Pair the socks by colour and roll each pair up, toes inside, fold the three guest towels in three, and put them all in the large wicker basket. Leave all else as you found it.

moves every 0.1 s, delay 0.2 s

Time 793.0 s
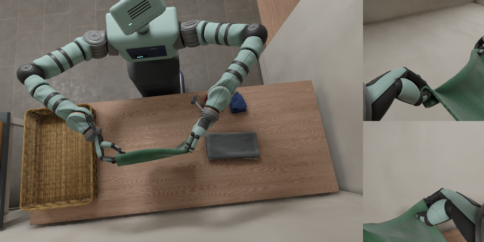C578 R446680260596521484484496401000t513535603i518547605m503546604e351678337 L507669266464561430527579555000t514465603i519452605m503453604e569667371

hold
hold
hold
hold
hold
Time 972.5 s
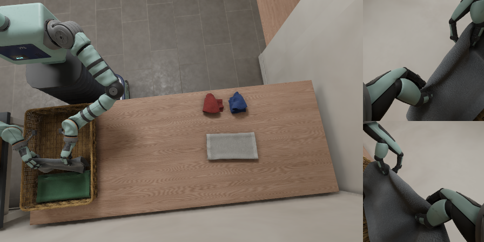C578 R311764250532579447539438432005t514532604i517549605m504549604e223726320 L351764254493578438509562578005t517469603i517451604m503451603e416731342

R500504513502503502500 L499505512503500499500
R500505512503503501500e501502501 L499505512503500500500
R499506511503503501500e501502501 L499505512503500500500
R499506512502503502500e502504502 L499506512503500500500
R499506512503504502500e502506502 L499507511503500499500
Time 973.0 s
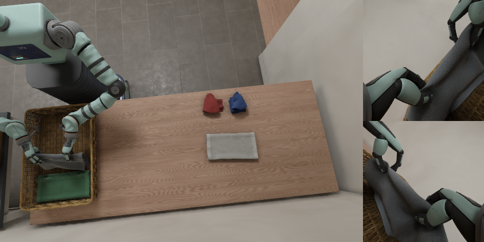C578 R311768256527582449537442427005t514532604i517549605m504549604e222728321 L350767260493582443509558581005t517469603i517451604m503451603e417732344

R499507511503504501500e503507502 L500507511503500499500
R500508511503503501500 L499508511504500500500
R500508510503503502500 L499508510504500500500
R499508510503504502500 L499508510503500499500
R499508511503504501500 L499508511503500499500
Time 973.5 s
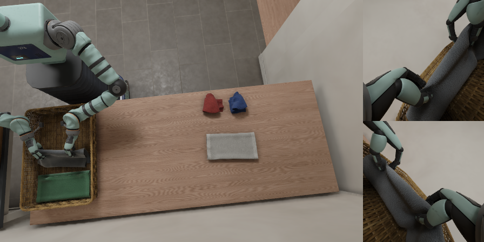C578 R310773262521585452533448422005t514532604i517549605m504549604e223731323 L350773265494585448510552585005t517469603i517451604m503451603e418734346

R499508511504503501500 L499508510504500500500
R499508510504503502500 L499508509504500500500
R500508509504503502500 L499508509504500499500
R500508509503503501500 L500508509504501499500e501498499
R499508509503503501500 L500507509504501500500e501498499
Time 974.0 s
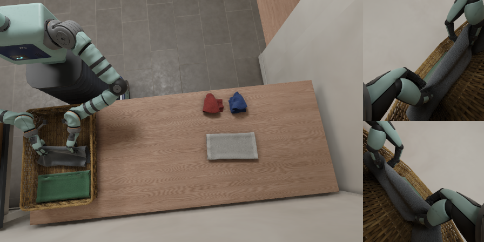C578 R310778267515589457530454416005t513532604i517549604m504549604e225736325 L349778271495589454510546588005t517469604i517451604m503451603e418736348

R499507508503502501500 L499507509503500500500e500501501
R499506507503502501500 L499507508503500499500
R499506508503502501500 L499506507
R499506507502502501500e503503501 L499505507502500500500
R500505507501502500500e503503501 L500505507502500500500
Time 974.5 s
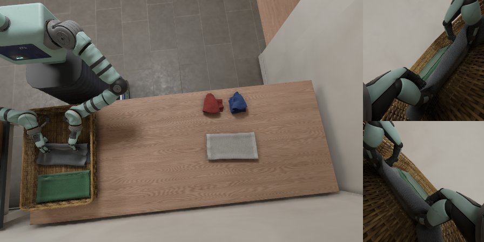C578 R309783271512591461527459413005t513531604i517549604m504549604e226739327 L349783275496591459511541590005t517469604i517451604m503451603e418737349

R500504506501502500500 L500504506
R499502504 L500502504501500500500
R499500502
L500499501
hold
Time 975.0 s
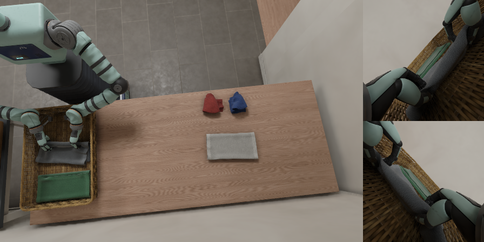C578 R309786274511592462524461411005t513531604i517548604m504549604e227740328 L349786277495592461511539591005t517469604i517451604m503451603e418738350

hold
R500500501 L499500503
R499502502 L499501505
R499503502 L499502507500499500500
R499503502 L499503507
R499501502501500501500 L499502505
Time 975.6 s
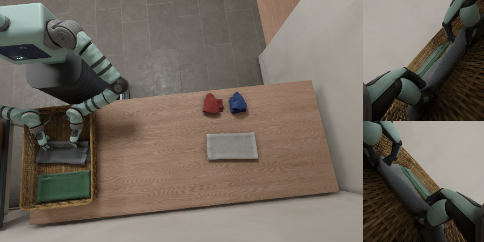C578 R309787274511592462524461411005t513531604i517548604m504549604e227741328 L348787279496592461510539591005t517469604i517451604m503451603e418739351

Rt501513495i500491497
R500499501t501511496i500493498
R500500501t501510496m500499499 L500499501
Rt500506498i500496499m499500500 L500499501501500500500t497491497i500505499m500500501
Rt499500500i500501500m499502501 Lt497499499i500499500m500497501
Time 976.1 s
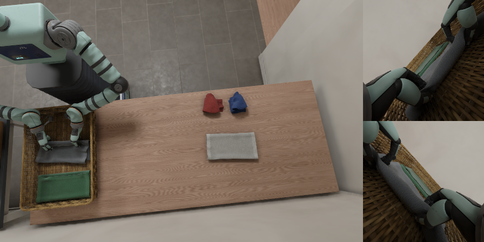C578 R309788274510592463525462411005t513531604i518548605m504549604e227741329 L348788280496592461510539591005t517469604i517451604m503451603e418740352

R499499501501500500500t499492501i500508501m499507502 Lt496508501i500492501m500492502
Rt499495500i500505500m500504501 L500499501501500499500t496505501i500495501m500496502
R499498502501500500500t500490500i500510500m500508500 L500498502502500499500t497511501i500491501m501491501
R499498504502500500500t500497500i500502500m500501500 L500498503502500500500t498505500i500497500m500498500
R499498507502500501500t500494500i500506500m500506500 L500498504502500500500t500508500i500493500m500493500
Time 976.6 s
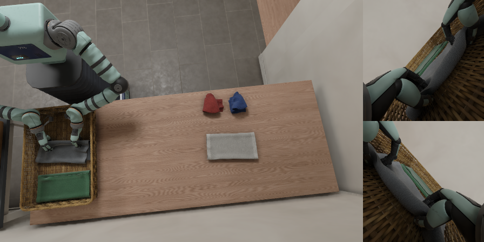C578 R309788274510593464525463410018t512524604i518555605m503555605e227741328 L348788280496593463510537592019t513476605i517445605m503445606e418739351

R498498509502500501500t500498500i500502500m500502500 L500498505502500500500t500500499i501500500m500499500
R497498510503500501500t500493500i500507500m500508500 L500498506502500500500t500505500i500495500m500494500
R497498510503500501500t500498500i500501500m500502500 L501498507503500500500t500501500i500499500m500499500
R498497510503500501500t500493500i500506500m500506500 L501497508503500499500t500507500i500493500m500493500
R498496511503500501500t500498500i500502500m500501500e497497499 L501497509503500499500t500502500i500498500m500499500
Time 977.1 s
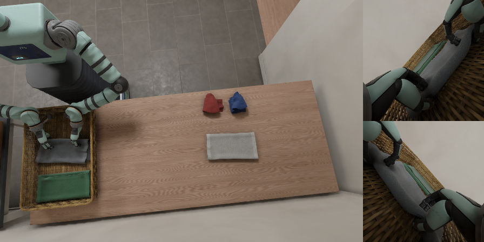C578 R307788279508595469525468409032t512517604i518562605m503562605e225741330 L349787283496594467510533594032t512483605i518439605m503438605e419739351

R497496510503500501500t500493500i500507500m500507500 L501496508503500500500t500507500i500494500m500494500
R498495507503500500500t500498500i500501500m500502500 L500494506503500500500t500501500i500499500m500499500
R499490504503500500500t500494500i500506500m500506500 L500490504503500500500t500506500i500494500m500494500e502492494
R500484502502500501500t500498500i500501500m500501500 L500485501503500499500t500501500i500499500m500499500
R500478500502500501500t500496500i500504500m500504500 L500478500t500505500i500496500m500495500
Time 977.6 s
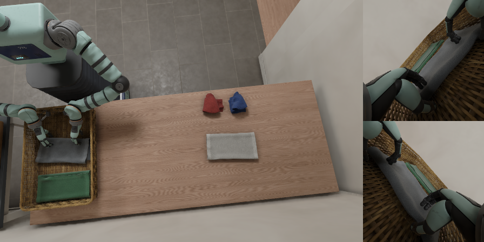C578 R306785283507596475526473407042t512512605i518567605m503567605e224740329 L349785286497596473510527596042t512488605i518433606m503433606e420737351

R500474500 L500473500502500500500
R500472500e499489491 L499472499
R500473498 L499473498t501501500m500499500
R501473496 L499473497
R502472495 L499472495m500501500e500485489
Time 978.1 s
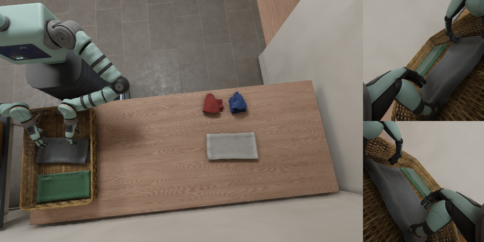C578 R306772283507597476526475407050t512508605i518570605m503571605e223735326 L349772285497597476511524596051t512492605i518430606m503429606e422731347

R502471493 L499471492e500483488
R502471492m500499500 L499472491t500498500e499485489
R502476493 L499476493t500499500e498488491
R502483495 L499482495e498491493
R501490498500500500500 L499489498
